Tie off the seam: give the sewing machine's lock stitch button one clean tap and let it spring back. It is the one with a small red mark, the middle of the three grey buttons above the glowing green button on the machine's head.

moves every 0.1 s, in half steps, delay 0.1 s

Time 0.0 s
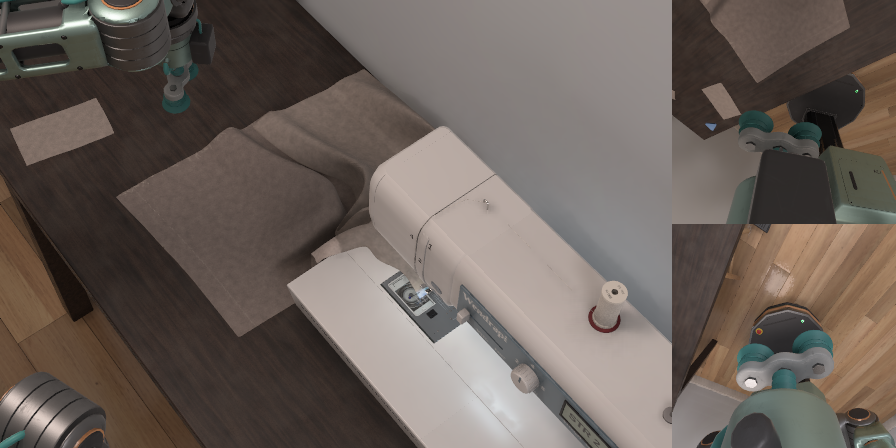C557 R439744332501600500485500401040e365714312 L448751463501600500486500401040e380712441

hold
L507506493501504499500
L519514479503508494500e497498520
R500500500 L533522462506514492500e492498530
L545530451509520486500e499500528
L553538440510524485500e511508523
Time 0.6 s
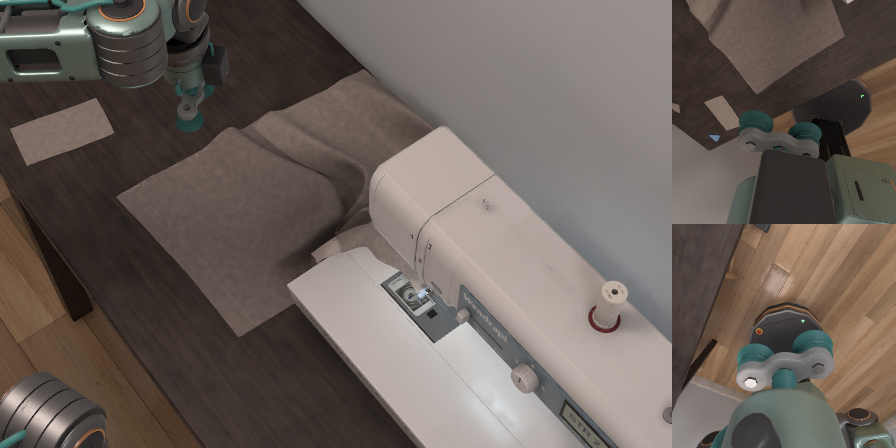C557 R439744332501600500485500401040e365714312 L454755457505600503478504403040e379712444

L561542433512528483500e525512512
L565544432513528485500
L565544432514528483500
L564544430516528485500
L564546430516528485500
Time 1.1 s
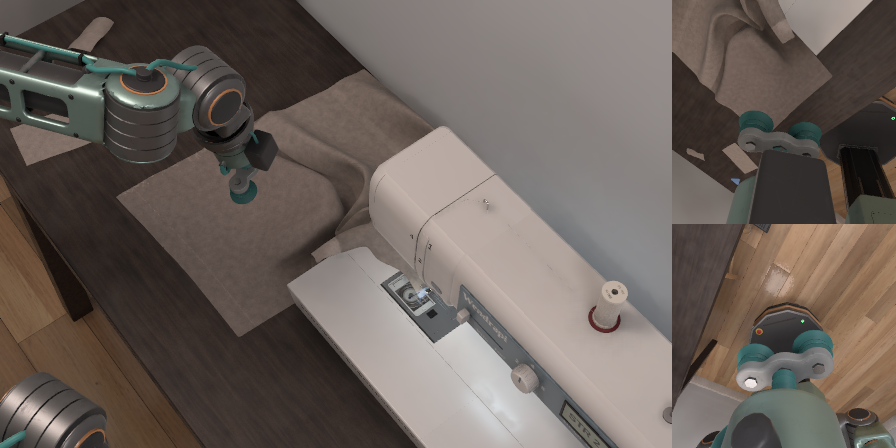C557 R439744332501600500485500401040e365715312 L473768437522597514454523414040e388717443

L564546430517526486500
L564546430517526486500
L564546430519528488500
L565546432520526486500
L565546432521526488500
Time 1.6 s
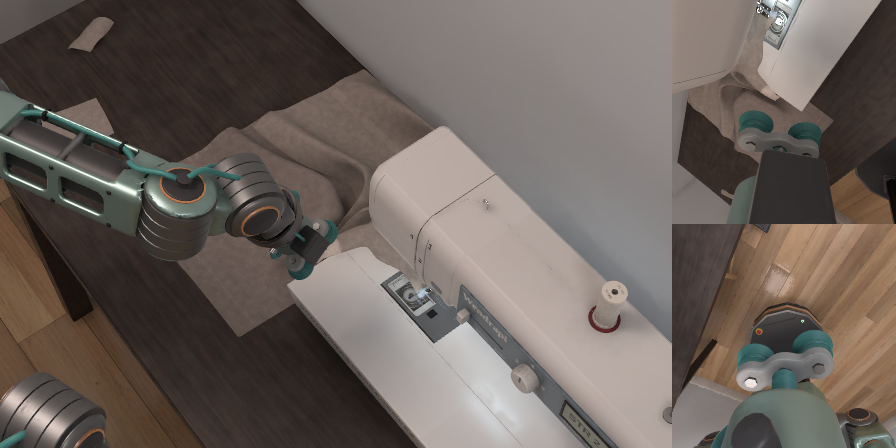C557 R439744332501600500485500401040e365714312 L490780418537590523439542433040e399726427

L564548430521526488500
L559544435520524489500e537562434
L553538443520520492500e532568438
L542532457517516492500
L530524468513512493500
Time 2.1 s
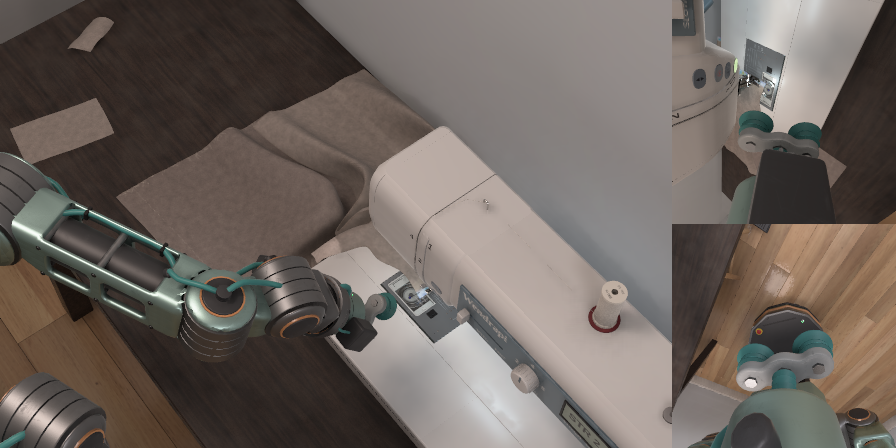C557 R439744332501600500485500401040e365715312 L504791403548582529432556454040e406740412

L517512481507508496500
hold
L501500499
hold
hold
L507500507
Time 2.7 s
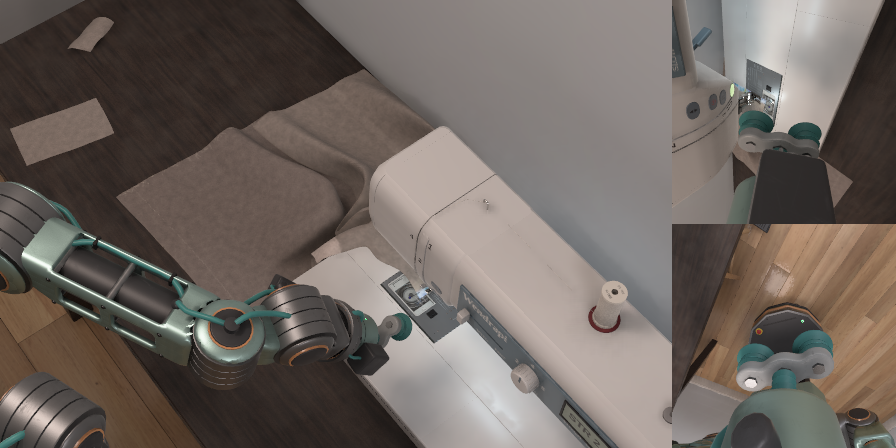C557 R439744332501600500485500401040e365715312 L508793399552580530431560460040e408746407

L519500517
L529502525
L532502527
L529500525
L521498516
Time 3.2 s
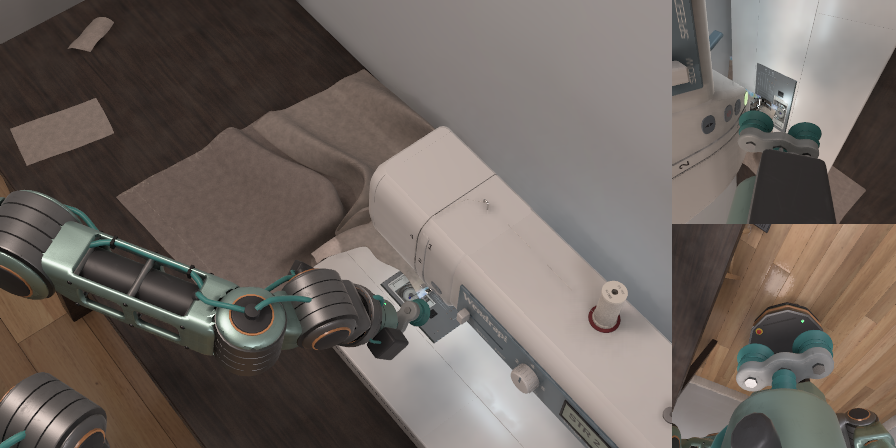C557 R439744332501600500485500401040e365715312 L515793405552580530431560460040e413753408

L513498510
L510500507
L508498506
L508498506
L500500500
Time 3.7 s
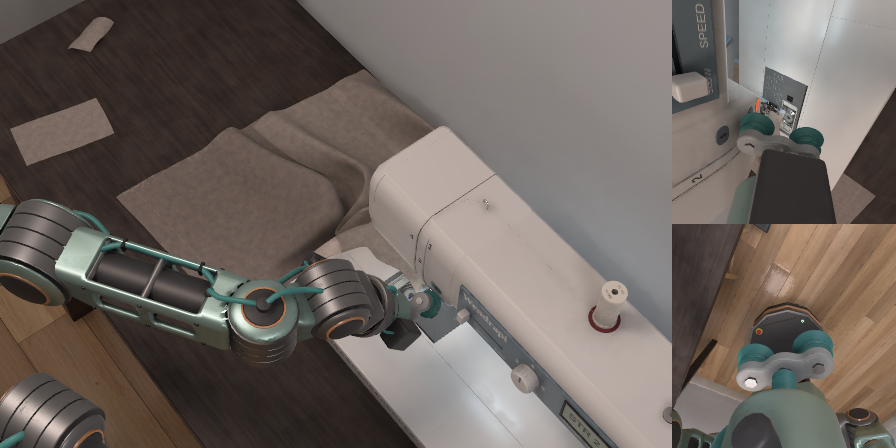C557 R439744332501600500485500401040e365715312 L517793407552580530431560460040e414756408

L485502490500498500500
L480502488
L487500493
hold
hold
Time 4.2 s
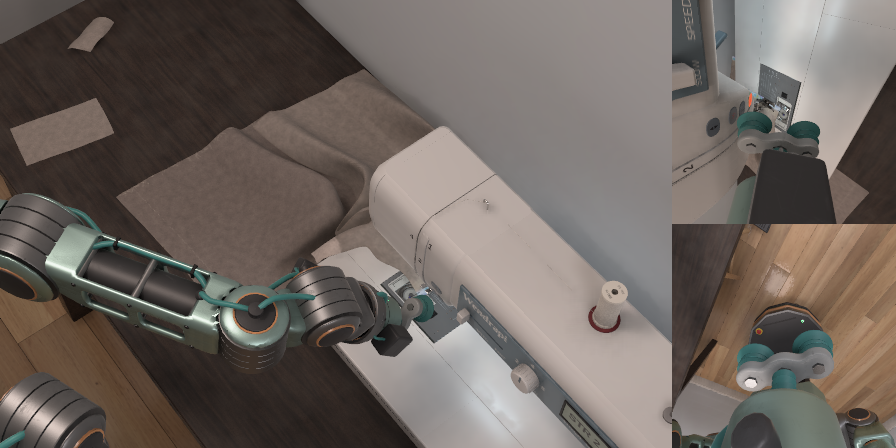C557 R439744332501600500485500401040e365715312 L514793405552580531431560459040e413753408

hold
L482486487
L462470472
L448458461
L446456461
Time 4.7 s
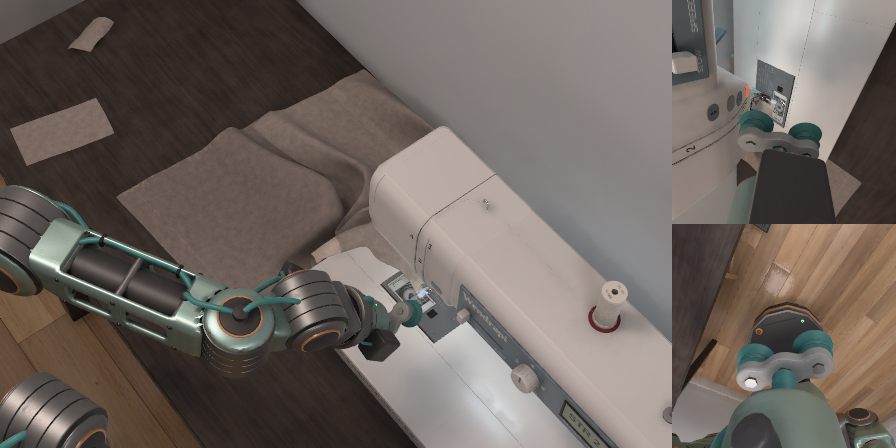C557 R439744332501600500485500401040e365715312 L509789401552580531432560459040e410748407

L454464467
L465474475
L482486487
hold
hold
